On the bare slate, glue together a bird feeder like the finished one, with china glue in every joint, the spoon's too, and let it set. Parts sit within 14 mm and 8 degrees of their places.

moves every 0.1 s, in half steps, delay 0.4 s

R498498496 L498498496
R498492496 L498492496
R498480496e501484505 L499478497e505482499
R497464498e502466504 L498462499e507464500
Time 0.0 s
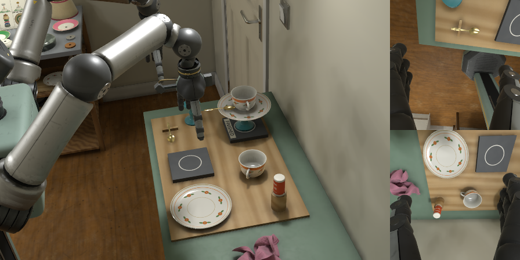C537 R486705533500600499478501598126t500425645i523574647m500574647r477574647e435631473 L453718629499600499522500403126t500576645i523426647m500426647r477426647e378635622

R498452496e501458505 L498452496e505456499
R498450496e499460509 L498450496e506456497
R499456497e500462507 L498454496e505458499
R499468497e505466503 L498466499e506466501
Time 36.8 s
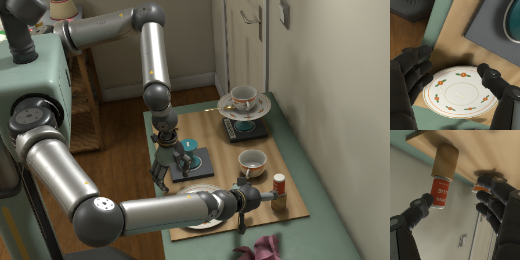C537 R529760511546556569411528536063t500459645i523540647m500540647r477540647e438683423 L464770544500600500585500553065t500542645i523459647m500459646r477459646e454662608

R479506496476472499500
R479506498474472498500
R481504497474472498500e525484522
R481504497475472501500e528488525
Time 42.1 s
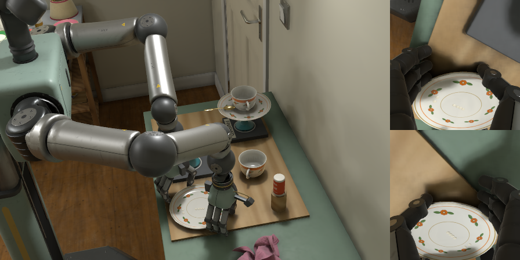C537 R503779506501600500450500414065t500457645i523541647m500540647r477543646e466669455 L467780541499600501585501553066t500543645i523459647m500459647r477457647e455669603

R485424533 L501420516r500508500
R485428539r500492499 L501424521r500509500
R484434548r500492499 L501430530e484452537
R482448562e510470541 L497444546r500509499
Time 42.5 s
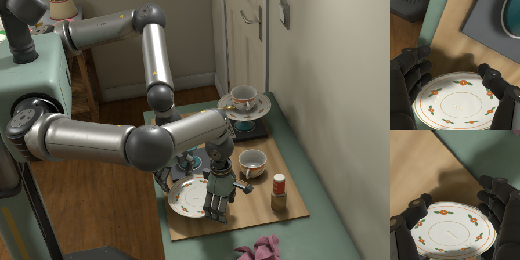C537 R503767509501600500450500414066t500457645i523541647m500540647r477543647e464664454 L466768544500600501585500553066t500543645i523459647m500459647r477457647e454663607

R478464574t500501500r500491499e516474553 L493462557
R478480583 L493480566
R478492588 L494490569t500499500
R478498588 L494494569
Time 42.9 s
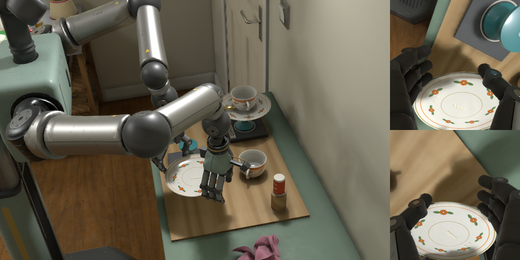C537 R502753516501600500450500414066t500456645i523541647m500540647r477542647e464656456 L465754551500600501585500553066t500544645i523459647m500459647r477458647e452653615

R477498585r500491499 L494494569
R477496585 L492494568t500498500
R476496587t500502500 L492494568e471494562
R476496587 L493494571e466492561
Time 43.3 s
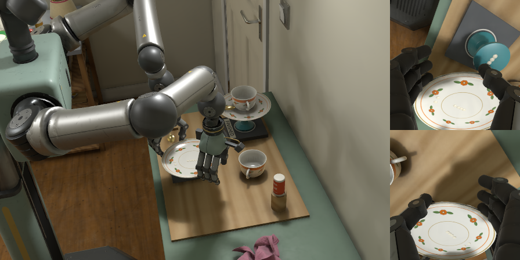C537 R499750532501600499450500414066t500456645i523541647m500540647r477542647e467653467 L462751566499600501585500553067t500544645i523459647m500459647r477459647e448649630

R476498582 L494496564t500498500
R480510562 L498508544t500497500
R486520536r500490500 L503516517
R489516517t500503501 L505512498r500509499
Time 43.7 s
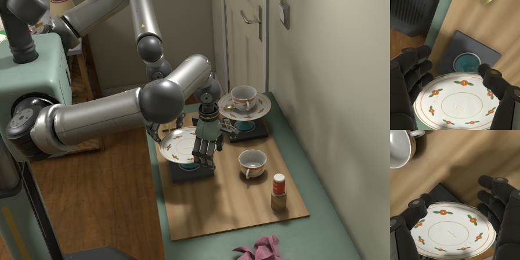C537 R496750548501600499450500414066t500456645i523541647m500540647r477542646e471653481 L459751583499600501585500553067t500544645i523459647m500459647r477459647e443648645

L507500490
Rt500503500r500490499
hold
hold
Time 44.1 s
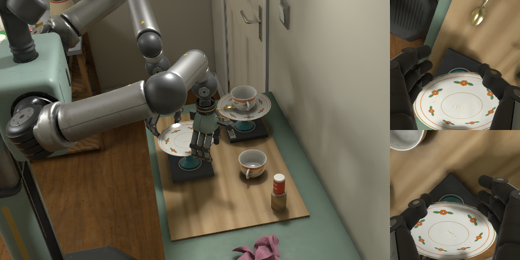C537 R494753557500600499450499414066t500456645i523541647m500540647r477542647e473655491 L458754592499600500585501553066t500543645i523459647m500459647r477458647e438650655

R491500509 L508498493t500497500
R491504509 L509502491
R489508508r500489499 L507502490
R489508508r500489499 L505502489r500510499
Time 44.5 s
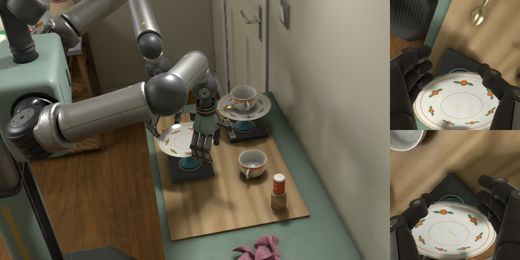C537 R494753557501600499450500414065t500457645i523541647m500540647r477542647e473656491 L458755592499600501585500553066t500543645i523459647m500459647r477458647e438650655

R489506508r500489498 L505504491
R489506508t500503499 L506504492
R498498499500500500500r500489498 L498498499500500500500
hold
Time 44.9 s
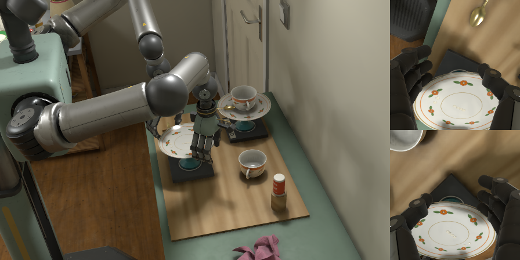C537 R495754557501600499450500414065t500457645i523541647m500540647r477542647e473656491 L458756592499600501585500553066t500543645i523459647m500459647r477458647e438651655

hold
hold
Rt500502500r500494500 Lr500505500
Rr500495500 Lr500504500
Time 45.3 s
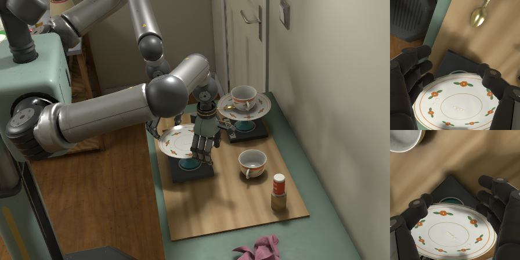C537 R495755557501600499450500414065t500458645i523541647m500540647r477538646e473657491 L458757592499600501585500553065t500543645i523459647m500459647r477462646e439652655

Rr500496501 L499496497r500503500
R498496499 L496496500r500503500
R503496495r500497501 L494496504r500502500
R507496490r500498500 L489496508
R512496486t500500501 L485496512t500499500r500500499
R524484483t500499501r500503500 L476484521t500501500r500497500
R536472482t500498500r500505500 L468470528t500502500r500496500
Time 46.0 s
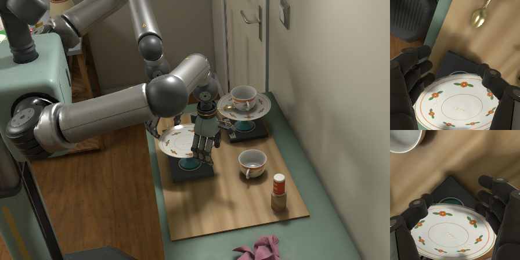C537 R495755557500600499450500413064t500458645i523541647m500540647r477537647e473657491 L457757593499600501585500553065t500542645i523459647m500459647r477463646e439652655

R543468490r500505500 L460460534r500496501
R547472501 L457458536
R546478507r500502500 L462464535
R537488507 L471476526
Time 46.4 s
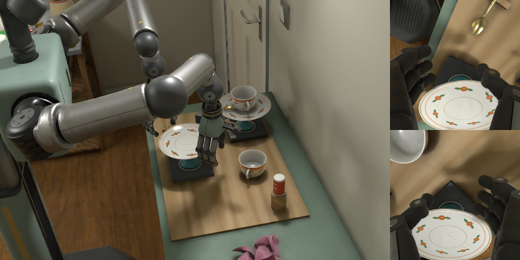C537 R500753554500600499450500413064t500458645i523541647m500540647r477536647e473656489 L453754596499600501585500553064t500541645i523459647m500459647r477462646e436651659

R521494504 L485488512
R507498499
hold
L497498496
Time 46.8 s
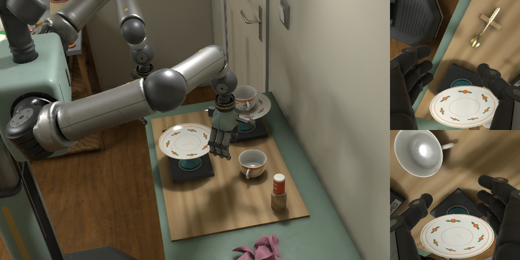C537 R509748554500600499450500413065t500457645i523541647m500540647r477540647e472654493 L446746604500600501585500553065t500542645i523459647m500459647r477459647e426647668

L496498498
hold
hold
R497500496
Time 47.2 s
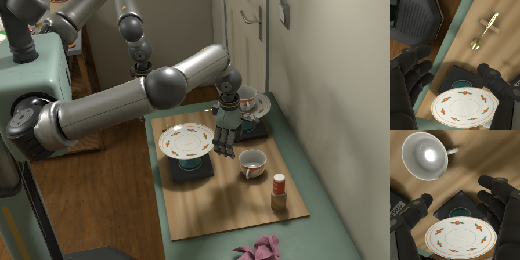C537 R512748554500600499450500413065t500457645i523541647m500540647r477541647e472654495 L444746605499600501585500553065t500542645i523459647m500459647r477459647e424646669

hold
hold
L498498499
hold
Lt500502500i500498500m500498500r500497500
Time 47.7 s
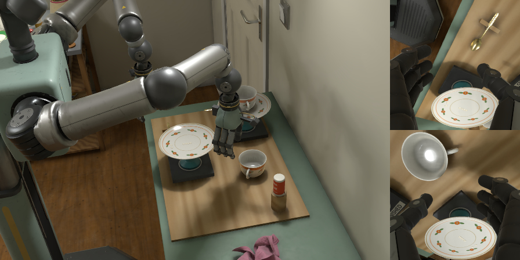C537 R512748554500600499450500414065t500457645i523541647m500540647r477541647e472654495 L444746605499600501585500553065t500542645i523459647m500459647r477459647e424646669

Lt500508502i500483501m500491502r500485501
Lt500518503i500467498m500481502r500465498
Lt500528501i500454490m500472500r500455491
Lt500524499i500461487m500479499r500455482
Lt500516498i500473487m500484498r500474487
Lt500508498i500486491r500486491
Lt500505499i500491493m500496499r500494496
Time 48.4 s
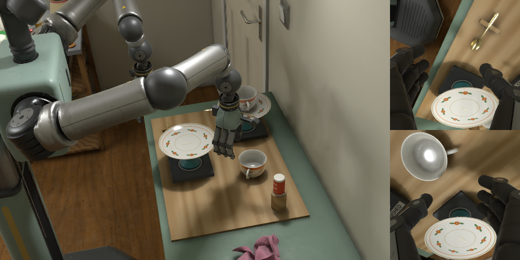C537 R512748554500600499450500414065t500457645i523541647m500540647r477541647e472654495 L444746605499600501585500553081t500549647i523444648m500451648r477445648e424646669

Lt500504499i500494495r500494496
R498498499500504500500t500497500i500503500m500504500r500503500 L501504503500502500500t500498499m500503500
R502500501500512500500t500494500i500507500m500507500r500507500e496490512 L504512511500506500500t500493500m500507500
R506502501500520500500t500490500i500510500m500510500r500510500 L510524521500512500500t500490500i500499499m500509500
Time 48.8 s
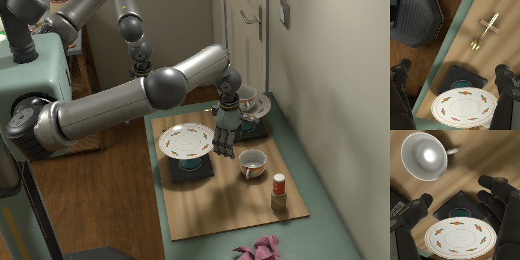C537 R512748554500600499450500414065t500457645i523541647m500540647r477541647e472654495 L444746605499600501585500553126t500572646i523404634m500427647r477403633e424646669

R512502504501528498500t500488500i500511500m500511500r500511500 L515536532501516498500t500490499m500510499e496524516
R512506506500536500500t500488500i500512500m500512500r500512500 L517544538501520498500t500491499m500510499e493526519
R512508504500538500500t500489500i500510500m500510500r500510500 L520546539500520500500t500493499m500511499e492528521
R512506504500536500500 L519544539500520500500t500494500m500511500
